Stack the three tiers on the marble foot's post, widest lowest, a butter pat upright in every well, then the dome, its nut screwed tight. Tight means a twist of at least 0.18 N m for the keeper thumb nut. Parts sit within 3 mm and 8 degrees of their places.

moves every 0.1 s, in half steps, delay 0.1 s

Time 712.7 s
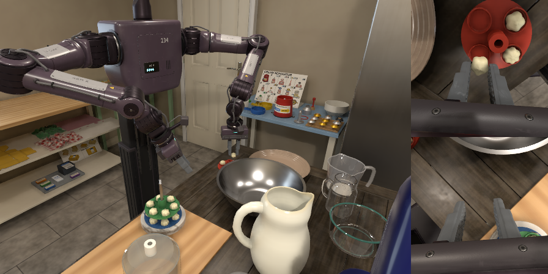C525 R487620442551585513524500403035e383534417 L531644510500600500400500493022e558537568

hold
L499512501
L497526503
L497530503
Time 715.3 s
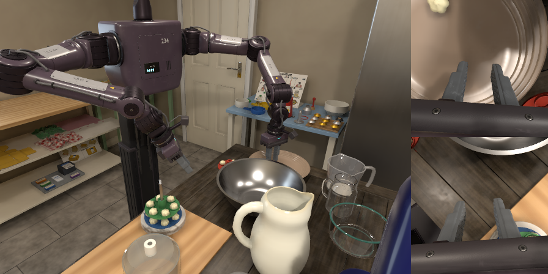C525 R487619442551585513524500403035e382534417 L574645495499600500415500447030e558538558

L574500474499474499500
L550500484499482499500
L525500494
L506498500500498497500
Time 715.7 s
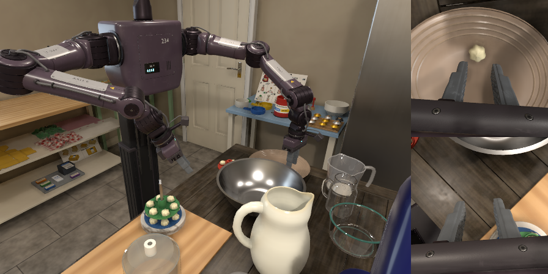C525 R487620442551585513524500403035e382534417 L591645488499600500428499431030e554542544

hold
hold
L497514503
L497530503
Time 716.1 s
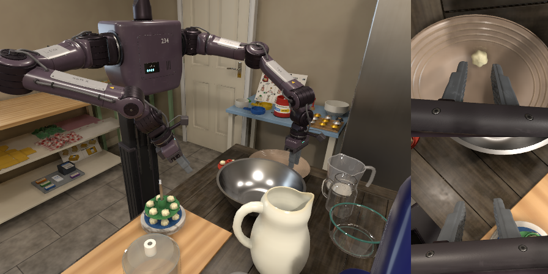C525 R487619442551585513524500403035e382534417 L592645488500600500428500430030e554542543

L497532503
L497524500
L497514503
hold
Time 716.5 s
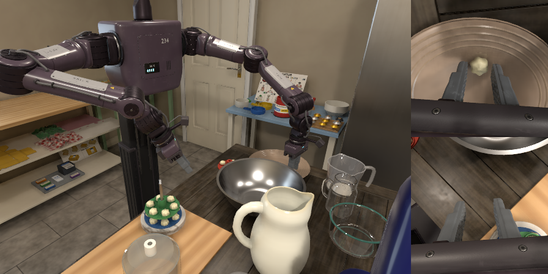C525 R487620442551585513524500403035e382534417 L592652488500600500428500430030e552546541

hold
L497496503500500500497
L497498503500500500496
hold
L497500503
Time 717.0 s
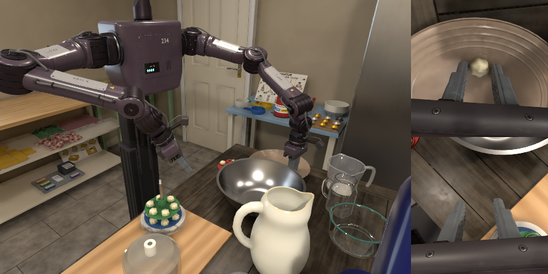C525 R487620442551585513524500403035e382534417 L592652488500600500428500430030e552546540

hold
L497498503500500500497
hold
L497498503499500499497
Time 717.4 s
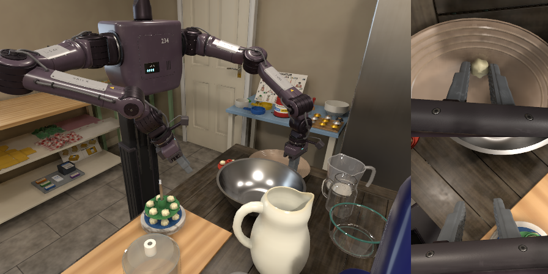C525 R487620442551585513524500403035e382534417 L592653488500600500428500430023e551547540

hold
hold
hold
hold
L494474503
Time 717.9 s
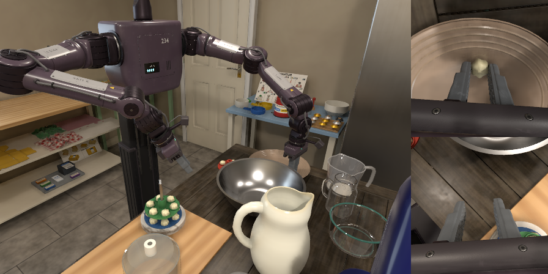C525 R487620442551585513524500403035e382534417 L592653488501600500428500430022e552546541

L490452505500502500500
L469452509500506500500
L441466513501510501500
L418482517501512501500
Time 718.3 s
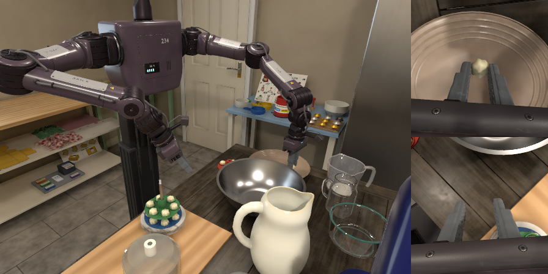C525 R487620442551585513524500403035e382534417 L591646488501600500428500431022e555541547

L403496519500516500500e510488536
L394502519499518501500e507492534
L396502518499518501500e504498525
L396502520501518501500e502502513
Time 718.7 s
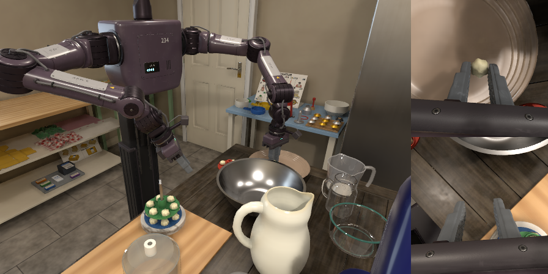C525 R487619442552585513524500403035e382534417 L569643492500600500419500441022e557538557

L394502519501518501500
L397502519500518500500
L404500517500516500500
L424500514500512500500
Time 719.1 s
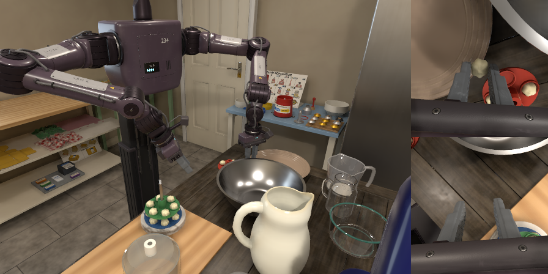C525 R487620442551585513524500403035e382534417 L548644495500600500413500451022e558539560

L447502510500508500500
L472502507500504503500
L492500503500502503500
hold
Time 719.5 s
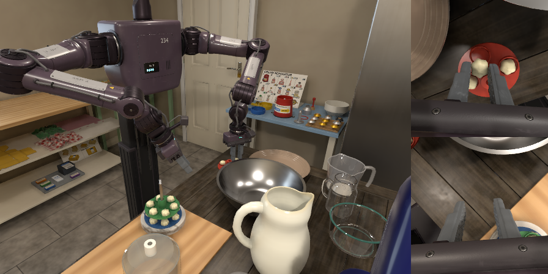C525 R487620442552585513524500403035e382534417 L533644498500600500409500459022e557540559

hold
L499512501
L499526501
L499530501
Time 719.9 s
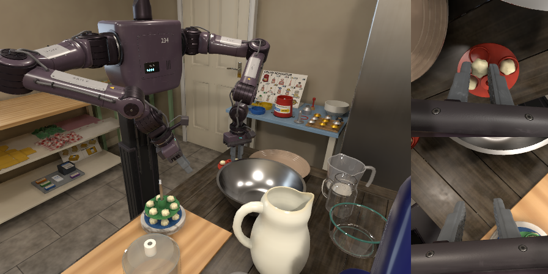C525 R487620442551585513524500403035e382534417 L533645498500600500409500459022e557541558

L500528503
L500522503
L499514504499500499505
L497506503
